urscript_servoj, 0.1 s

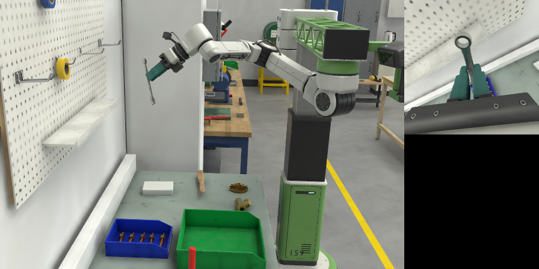R joints 145 108 -79 109 67 -67 -97, 292 -652 1461, 2 -77 -64, -94 21 -28, 12. Torso joints 600. Camera 1922 -399 1762, -95 -4 -30, -5 100 2
servoj([2.5287, 1.8768, -1.3716, 1.8967, 1.1706, -1.1706, -1.6847])
rq_move(222)
set_torso([0.600])

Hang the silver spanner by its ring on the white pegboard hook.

servoj([2.3958, 1.8912, -1.3261, 1.7156, 1.1866, -1.1826, -2.0106])
rq_move(255)
